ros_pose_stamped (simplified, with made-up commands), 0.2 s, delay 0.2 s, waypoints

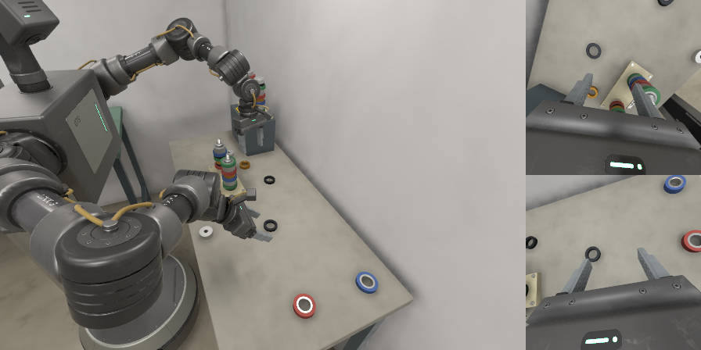R 568 -276 112, 70 11 -71, 15 -99 0, 82. L 605 40 186, 6 -11 -99, -87 -48 0, 71. Base. Camera 457 -729 667, 19 76 -62, 97 -23 1
right_pose: {position: {x: 0.5681, y: -0.2765, z: 0.1121}, orientation: {x: -0.922, y: -0.071, z: -0.380, w: 0.029}}
right_gripper: {position: 0.0822}
left_pose: {position: {x: 0.6053, y: 0.0399, z: 0.1857}, orientation: {x: 0.860, y: -0.507, z: 0.051, w: 0.031}}
left_gripper: {position: 0.0708}
base: {forward: 0.0000, left: 0.0000, turn_left: 0.000}

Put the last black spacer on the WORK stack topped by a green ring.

right_pose: {position: {x: 0.6021, y: -0.3753, z: 0.0891}, orientation: {x: -0.921, y: -0.069, z: -0.383, w: 0.028}}
left_pose: {position: {x: 0.6410, y: 0.0428, z: 0.1248}, orientation: {x: 0.854, y: -0.504, z: 0.111, w: 0.064}}
